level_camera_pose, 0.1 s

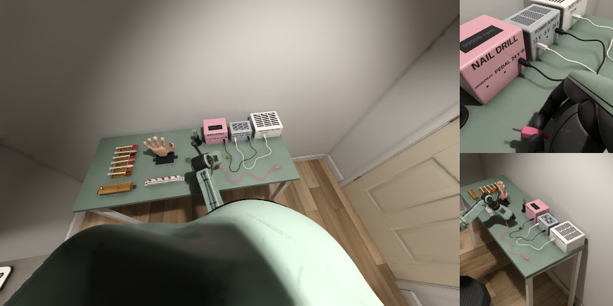R -131 781 490, -46 81 37, 84 26 47, 0, tips 22 41 128, 24 67 131, 8 54 76, -14 52 67. Base. Head 25 56. Camera 834, 0 83 56, 100 0 0
R467695372454581537584526547000t500500500i500500500m500500500r500500500 B500500500 E500500

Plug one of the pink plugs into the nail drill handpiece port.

R469696378458581540589530534000t504520489i505480486
